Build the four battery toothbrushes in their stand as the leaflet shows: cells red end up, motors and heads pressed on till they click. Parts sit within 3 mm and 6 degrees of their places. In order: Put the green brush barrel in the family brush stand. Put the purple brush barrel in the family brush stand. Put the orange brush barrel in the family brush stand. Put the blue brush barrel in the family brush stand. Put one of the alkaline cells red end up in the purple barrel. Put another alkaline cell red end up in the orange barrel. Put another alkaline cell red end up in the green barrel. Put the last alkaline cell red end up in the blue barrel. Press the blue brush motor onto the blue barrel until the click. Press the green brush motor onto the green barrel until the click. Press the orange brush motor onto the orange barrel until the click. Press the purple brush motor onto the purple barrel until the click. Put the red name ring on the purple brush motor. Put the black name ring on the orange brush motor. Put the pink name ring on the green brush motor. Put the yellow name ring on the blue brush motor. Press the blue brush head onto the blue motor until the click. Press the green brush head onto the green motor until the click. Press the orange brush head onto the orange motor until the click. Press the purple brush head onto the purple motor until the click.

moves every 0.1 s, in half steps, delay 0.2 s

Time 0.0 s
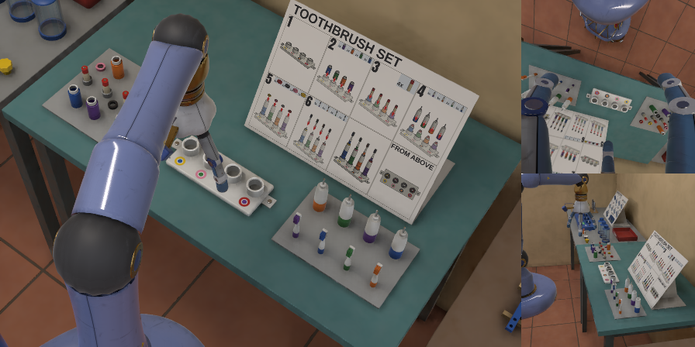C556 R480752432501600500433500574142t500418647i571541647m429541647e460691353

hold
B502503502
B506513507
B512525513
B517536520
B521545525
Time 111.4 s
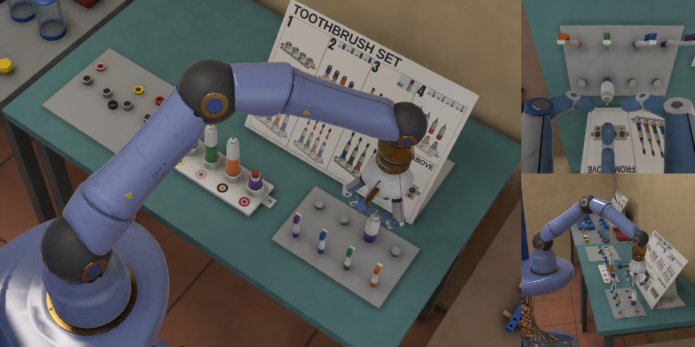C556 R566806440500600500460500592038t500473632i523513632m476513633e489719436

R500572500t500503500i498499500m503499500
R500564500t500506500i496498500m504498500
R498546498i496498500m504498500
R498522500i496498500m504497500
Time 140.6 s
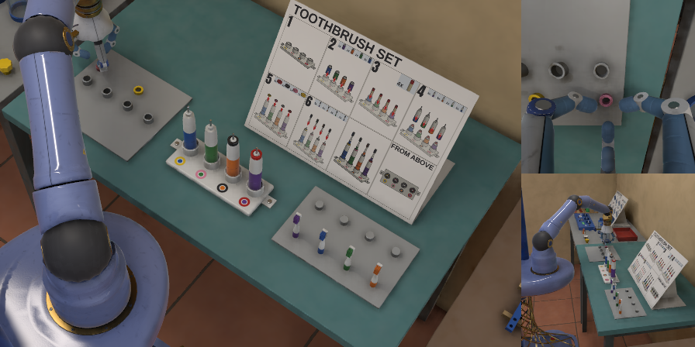C556 R421826551500600499460501592033t500476632i521512633m479512633e419737475

hold
R504512498
R506526496t500503501i497499500m502499500
R504532498t500505501i495497500m504498500e494514506
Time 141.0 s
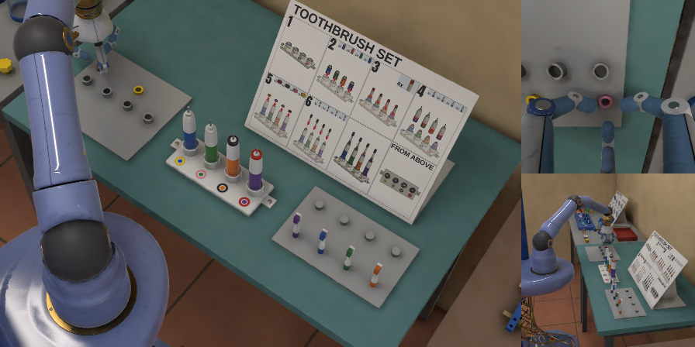C556 R421827551500600500460500592033t500476632i521512633m479512633e419737475

R502530500m504498500e492516506
R502520500t500504500i495497500m504497500
Rt500504500i495497500m504497500
Ri496497500m504498500
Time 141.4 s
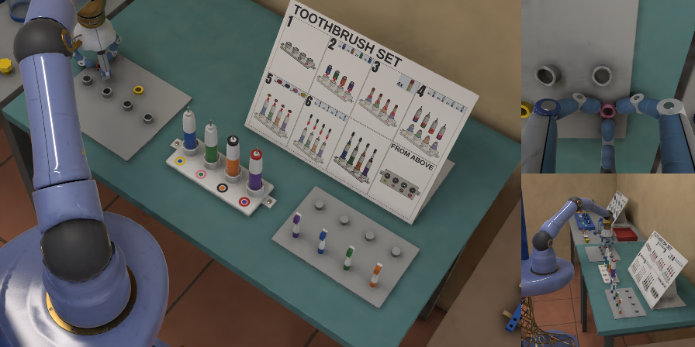C556 R422833551500600500460500592022t500481633i516509633m483510632e418740476

Rt500499500i499500500m502499500
Rt500502498i496497497m505498497
Rt500506495i491495493m509495493
Rt500509494i488493491m512493491
hold
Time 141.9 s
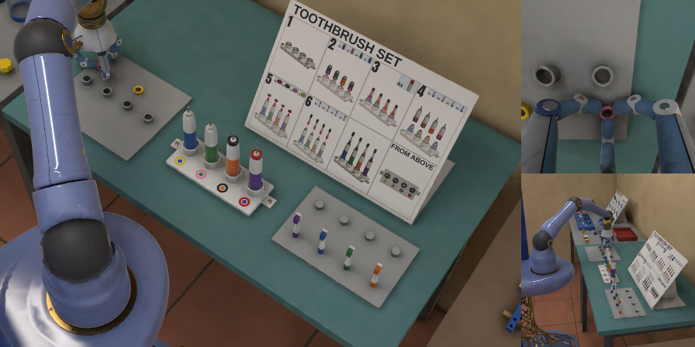C556 R422833551500600500460500592017t500482632i514508632m486508632e418740476

Rm510494493
R500498500
R500490500
R500480500
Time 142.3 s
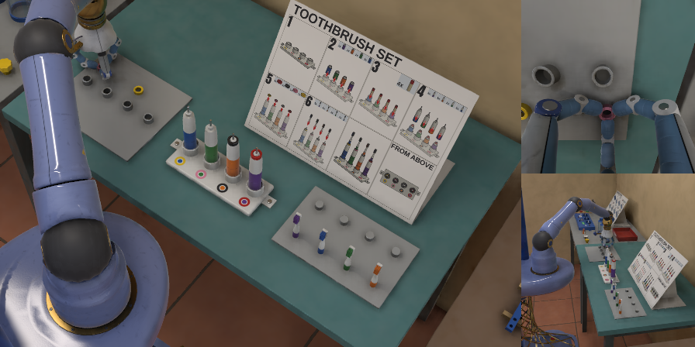C556 R422833551500600500460500592016t500483631i513508632m486508631e418740476

R500468500
R500462498
R498474498
hold
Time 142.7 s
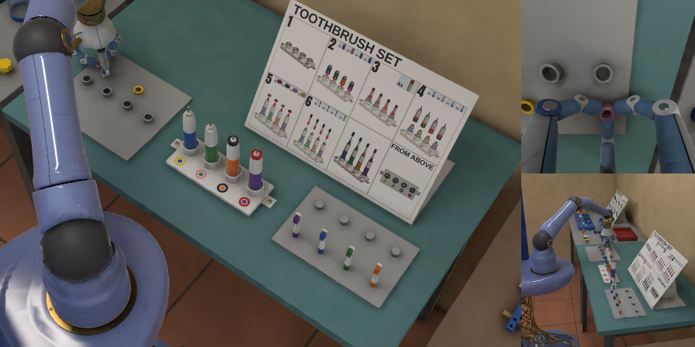C556 R422828551500600500460500592016t500483631i513508632m486508631e418737475

hold
hold
R504482498
R508462494
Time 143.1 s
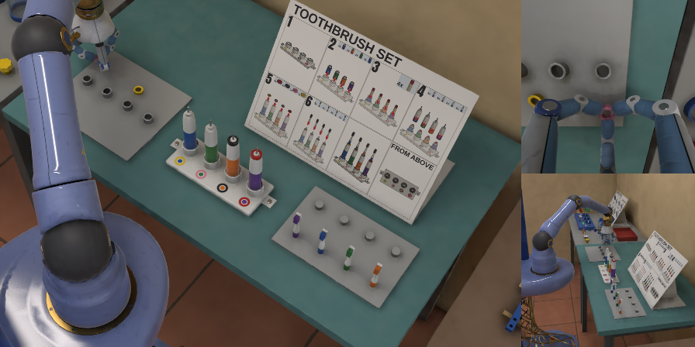C556 R422826551500600500460500592016t500483631i513508632m486508631e418737474

R522440478
R536426462
R549426447
R559434437
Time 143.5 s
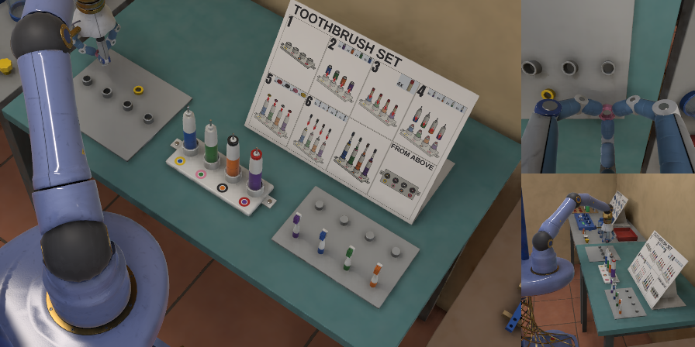C556 R425817548500600500460500592016t500483631i513508632m486508631e420727469

R567444431
R571450427
R571456425e521448444
R573462425
